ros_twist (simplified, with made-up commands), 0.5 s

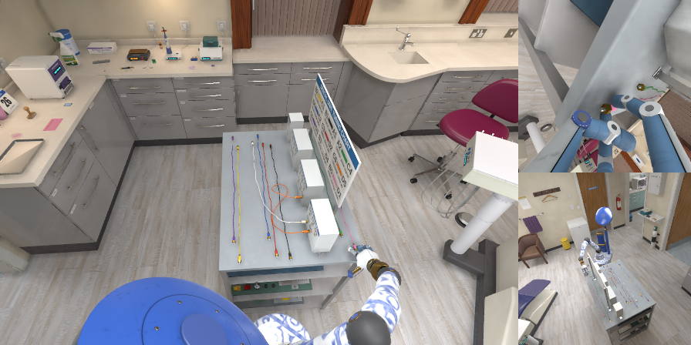R 584 -53 906, 56 44 -70, 54 45 71, 27, tips 0 28 102, 15 11 147, -15 10 147. Base. Camera -52 63 1968, 55 35 -75, 55 -84 2

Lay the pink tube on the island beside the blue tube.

twist: {linear: {x: 0.001, y: 0.001, z: -0.001}, angular: {x: 0.00, y: 0.00, z: 0.00}}
gripper: {position: 0.006}
thumb: {thumb_x: 0.000, thumb_y: 0.000, thumb_z: 0.000}
index: {index_x: -0.023, index_y: -0.018, index_z: -0.010}
middle: {middle_x: 0.025, middle_y: -0.018, middle_z: -0.010}
cmd_vel: {linear: {x: 0.000, y: 0.000}, angular: {z: 0.000}}
